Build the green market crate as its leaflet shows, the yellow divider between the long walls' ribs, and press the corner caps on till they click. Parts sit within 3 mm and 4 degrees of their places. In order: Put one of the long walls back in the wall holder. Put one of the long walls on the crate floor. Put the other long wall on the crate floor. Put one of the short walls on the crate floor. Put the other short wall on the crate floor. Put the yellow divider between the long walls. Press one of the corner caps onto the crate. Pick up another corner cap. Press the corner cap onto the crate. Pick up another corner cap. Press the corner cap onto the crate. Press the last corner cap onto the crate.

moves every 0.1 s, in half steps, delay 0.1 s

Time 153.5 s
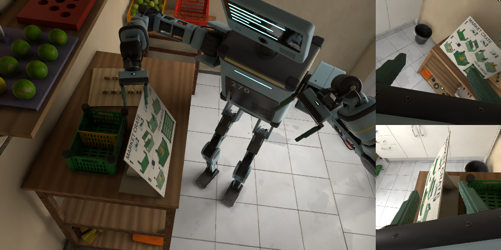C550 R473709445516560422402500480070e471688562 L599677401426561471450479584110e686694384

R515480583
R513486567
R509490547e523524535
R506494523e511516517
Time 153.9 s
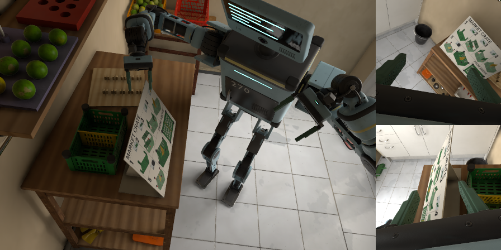C550 R475705462516560422402501480070e479694577 L599677401426561471450479584110e686694383

Re504508502
hold
hold
hold
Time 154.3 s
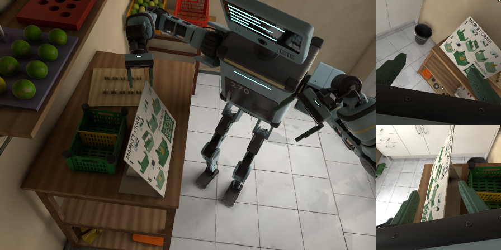C550 R476704462517560422402501480070e479695578 L599677401426561471450479584110e686694383

R498500501
hold
hold
hold
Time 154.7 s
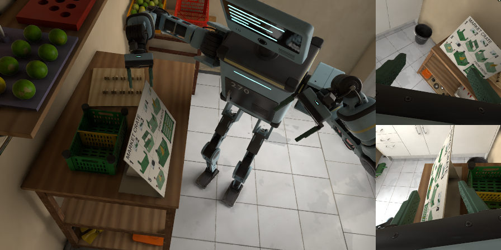C550 R475704463517560422402501480070e479695578 L599677401426561471450479584110e686694383

hold
hold
hold
hold
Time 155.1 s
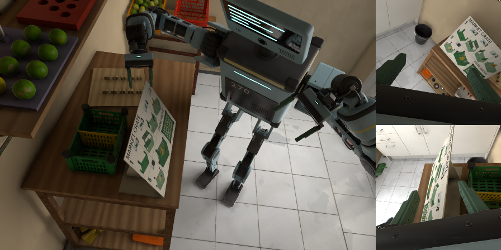C550 R475704463517560422402501480070e479695578 L599677401426561471450479584110e686694383

done
